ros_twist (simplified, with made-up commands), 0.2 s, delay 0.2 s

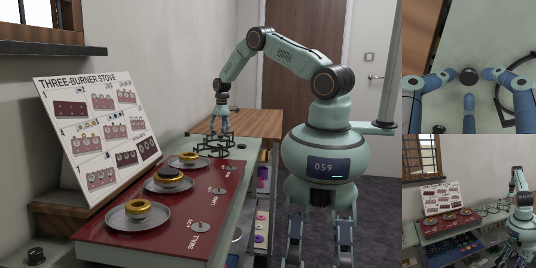R -393 -486 35, 0 -1 -100, 100 -9 0, 44, tips 0 -30 146, 26 15 147, -26 15 146. Base. Camera 1237 -171 408, -94 -25 -23, -25 97 0

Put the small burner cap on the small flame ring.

twist: {linear: {x: 0.000, y: 0.000, z: -0.021}, angular: {x: 0.00, y: 0.00, z: 0.00}}
gripper: {position: 0.034}
thumb: {thumb_x: 0.000, thumb_y: 0.009, thumb_z: 0.000}
index: {index_x: -0.007, index_y: -0.006, index_z: 0.000}
middle: {middle_x: 0.007, middle_y: -0.004, middle_z: 0.000}
cmd_vel: {linear: {x: 0.000, y: 0.000}, angular: {z: 0.00}}
